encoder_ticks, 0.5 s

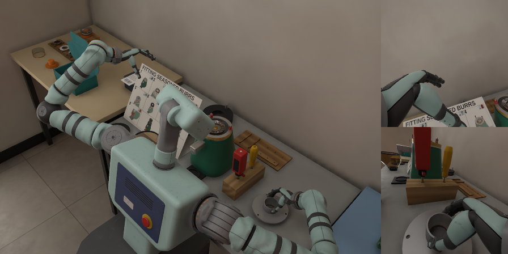R joints 41 75 -39 108 132 -60 4, 440 -205 48, -41 40 -82, 70 71 0, 53, tips 12 6 105, 18 72 105, 3 73 105. L joints -51 75 110 122 138 -74 58, 331 398 441, 42 -45 -79, -91 -21 -37, 81, tips 13 10 103, 18 -89 104, 3 -89 105. Torso joints 161. Base. Camera -394 -603 1193, 53 54 -66, 72 -69 1
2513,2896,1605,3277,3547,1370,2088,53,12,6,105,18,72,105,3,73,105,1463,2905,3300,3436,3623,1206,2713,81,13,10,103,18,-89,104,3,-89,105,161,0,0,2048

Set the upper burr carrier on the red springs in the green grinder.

2526,2919,1616,3296,3566,1361,2110,38,15,40,98,17,49,102,3,60,103,1464,2904,3300,3436,3624,1206,2712,81,13,10,103,18,-89,104,3,-89,105,161,0,0,2048
